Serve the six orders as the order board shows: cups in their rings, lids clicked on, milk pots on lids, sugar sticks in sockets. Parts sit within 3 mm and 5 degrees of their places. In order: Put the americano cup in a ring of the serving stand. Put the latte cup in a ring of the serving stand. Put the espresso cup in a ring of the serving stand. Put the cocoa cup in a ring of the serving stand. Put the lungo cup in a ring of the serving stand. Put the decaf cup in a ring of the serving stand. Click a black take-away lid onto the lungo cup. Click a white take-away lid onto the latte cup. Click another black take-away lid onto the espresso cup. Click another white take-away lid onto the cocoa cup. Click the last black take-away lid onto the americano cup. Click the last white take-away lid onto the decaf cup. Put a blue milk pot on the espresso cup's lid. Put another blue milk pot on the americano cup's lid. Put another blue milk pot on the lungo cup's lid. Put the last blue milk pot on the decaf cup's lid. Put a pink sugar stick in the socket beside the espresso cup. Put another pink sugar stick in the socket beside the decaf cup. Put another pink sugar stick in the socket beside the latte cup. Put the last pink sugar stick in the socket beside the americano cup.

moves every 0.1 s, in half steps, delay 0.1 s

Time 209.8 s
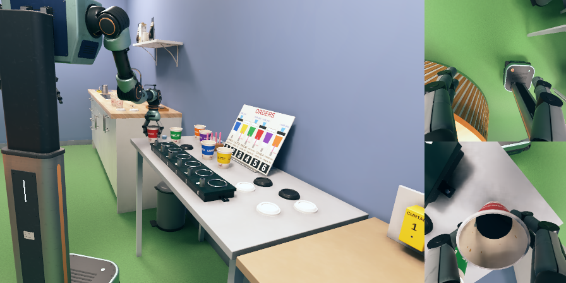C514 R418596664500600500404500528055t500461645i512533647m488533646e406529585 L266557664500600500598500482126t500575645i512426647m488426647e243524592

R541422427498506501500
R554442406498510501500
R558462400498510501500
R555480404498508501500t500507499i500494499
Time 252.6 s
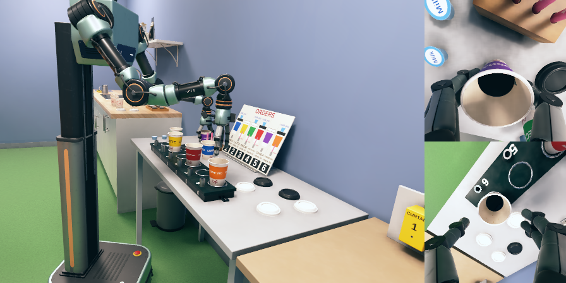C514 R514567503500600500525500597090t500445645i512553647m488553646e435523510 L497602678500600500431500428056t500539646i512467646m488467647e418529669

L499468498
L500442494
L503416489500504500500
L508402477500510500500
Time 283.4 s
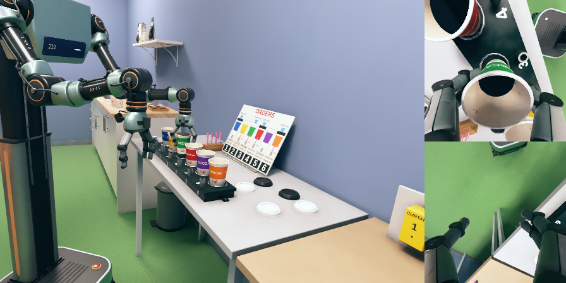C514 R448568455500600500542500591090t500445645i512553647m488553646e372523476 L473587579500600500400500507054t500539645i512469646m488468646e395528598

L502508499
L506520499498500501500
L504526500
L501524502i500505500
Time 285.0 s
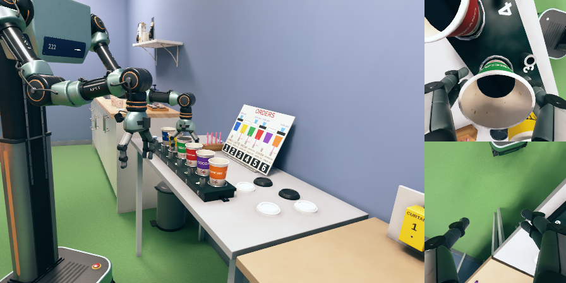C514 R448567455500600500542500591090t500445645i512553647m488553646e372523476 L474592579500600500400500507091t500554646i512447647m488447646e396527598

L498498501
L500498500
hold
hold
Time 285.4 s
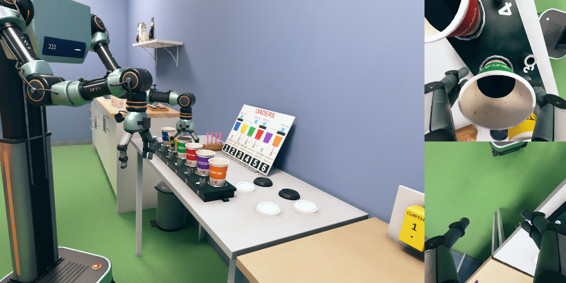C514 R448568455500600500542500591090t500445645i512553647m488553646e372523476 L474592579500600500400500507091t500554646i512447647m488447646e397526598

L498498501
hold
L498492501
L498468501
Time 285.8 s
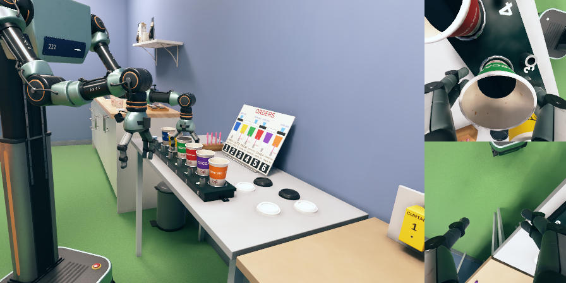C514 R448568455500600500542500591090t500445645i512553647m488553646e372523476 L474593579500600500400500507091t500554646i512447647m488447646e397526598

L496440502
L496416502
L497408508t500495500i500504500m500505500
L496430538t500494500i500505500m500506500
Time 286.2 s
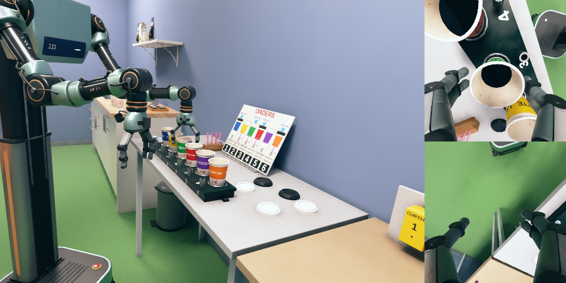C514 R448568455500600500542500591090t500445645i512553647m488553646e372523476 L474582579500600500400500507091t500554646i512447647m488447646e396527598

L494458576500502500500i500505500
L494480607501504502500i500504500
L494490621500506500500
L494496625t500503500i500501500m500502500
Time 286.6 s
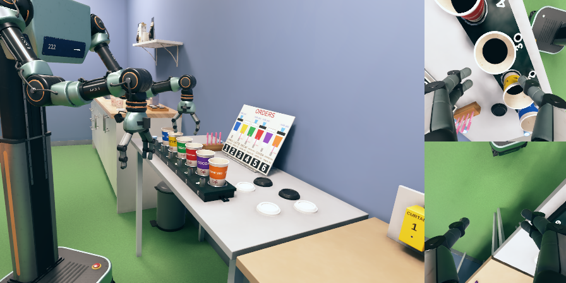C514 R448568455500600500542500591090t500445645i512553647m488553646e372523476 L473572592500600500400500508080t500549646i512451647m488452646e396527608

L490498627500504500500t500498500i500504500m500504500
L492496622500504500500t500499500i500501500m500501500
L492500622500506500500t500497500i500503500m500502500
L492508622t500499500i500499500m500498500
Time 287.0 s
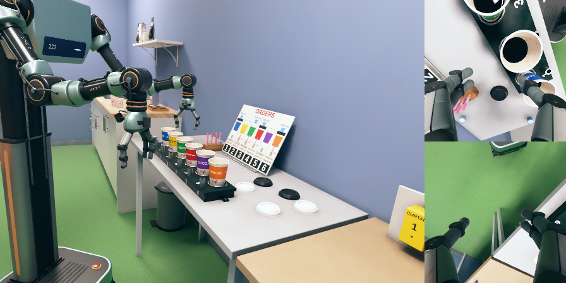C514 R448567455500600500542500591090t500445645i512553647m488553646e372523476 L472572614500600500401500511078t500549646i512454647m488454646e394525629

L491518620502504499500
L491540611502504499500
L494560603500504500500
L494582580
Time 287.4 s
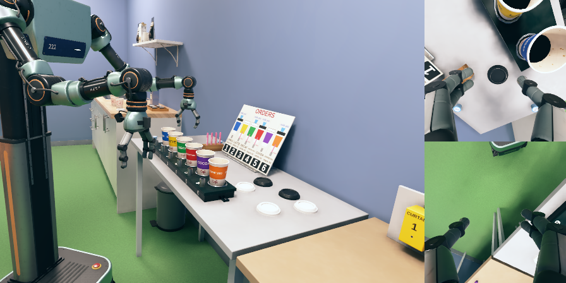C514 R448567455500600500542500591090t500445645i512553647m488553646e372523476 L471576642500600500401500515077t500548646i512454647m488453646e391520646

L495596558502502499500
L496596529
L498578510
L498546501
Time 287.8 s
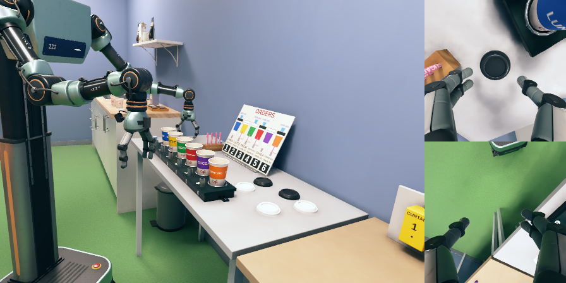C514 R448567455500600500542500591090t500445645i512553647m488553646e372523476 L471595655500600500401500517078t500548646i512453647m488453646e394519645

hold
L496498497
hold
hold
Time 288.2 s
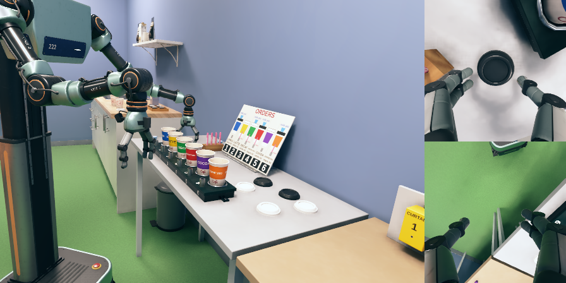C514 R448567455500600500542500591090t500445645i512553647m488553646e372523476 L471601656500600500401500517078t500548646i512453647m488453646e395519642

hold
hold
hold
hold
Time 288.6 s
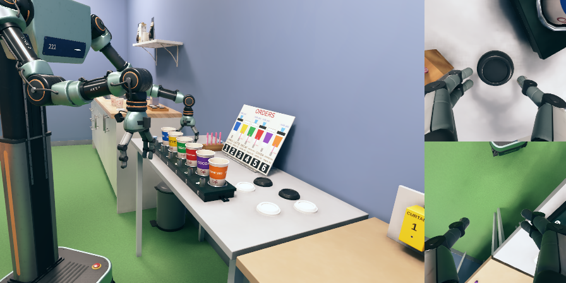C514 R448568455500600500542500591090t500445645i512553647m488553646e372523476 L471601656500600500401500517078t500548646i512453647m488453646e395519642

hold
L497512495
L497526493498500501500
L497530495
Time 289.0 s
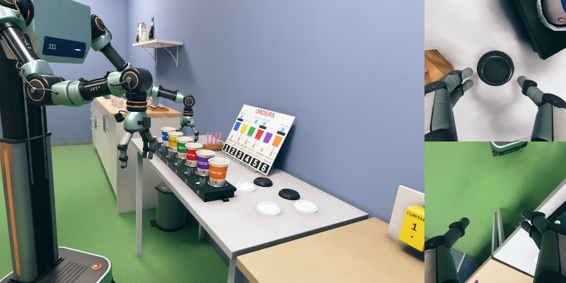C514 R448567455500600500542500591090t500445645i512553647m488553646e372523476 L471602655500600500401500517078t500548646i512453647m488453646e396519642

L499524498
L497514499
hold
hold
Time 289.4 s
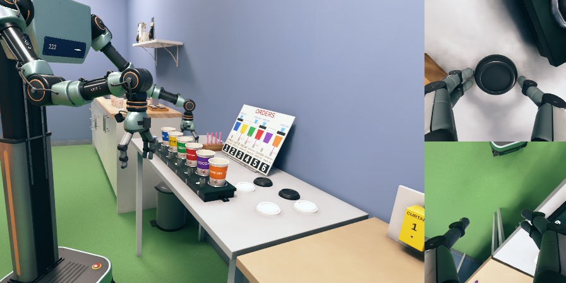C514 R448568455500600500542500591090t500445645i512553647m488553646e372523476 L471608655499600499401500517078t500548646i512453647m488453646e399518639

L497496499t500496500i500504500m500505500
Lt500488500i500512500m500513500
Li500512500
Lt500498500i500501500m500501500
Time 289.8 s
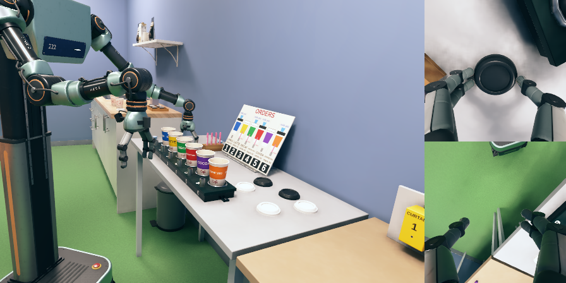C514 R448567455500600500542500591090t500445645i512553647m488553646e372523476 L471608655500600500401500517070t500544646i512457647m488457646e399518639

Lt500498500i500501500m500501500
Lt500494499i500503500m500504500
Lt500492499i500505500m500506500
Lt500491499i500507499m500507500
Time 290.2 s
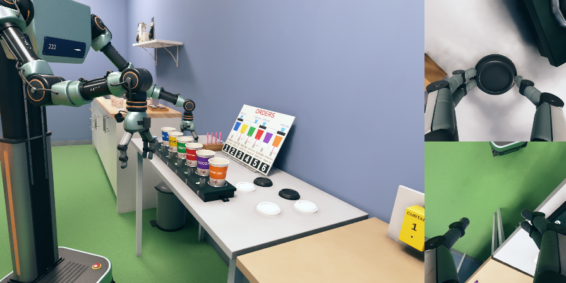C514 R448567455500600500542500591090t500445645i512553647m488553646e372523476 L471608655500600500401500517066t500542646i512459647m488459646e399518639

Li500508499m500508499
hold
Lt500491499
hold
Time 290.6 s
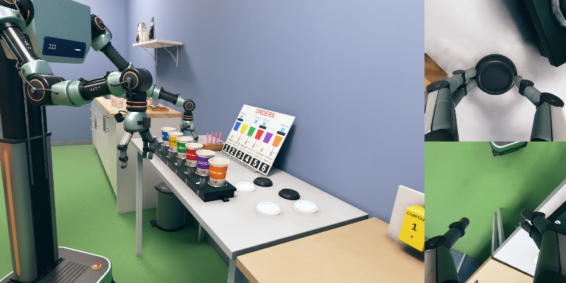C514 R448567455500600500542500591090t500445645i512553647m488553646e372523476 L471608655500600500401500517065t500541645i512460647m488460646e399518639

hold
hold
L496498500
hold
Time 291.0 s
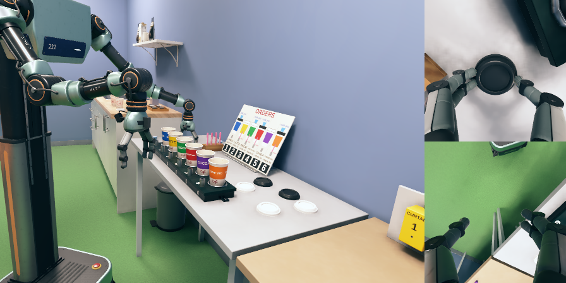C514 R448567455500600500542500591090t500445645i512553647m488553646e372523476 L471608655500600500401500517065t500541645i512460647m488460646e399518639

hold
hold
L495496498
hold
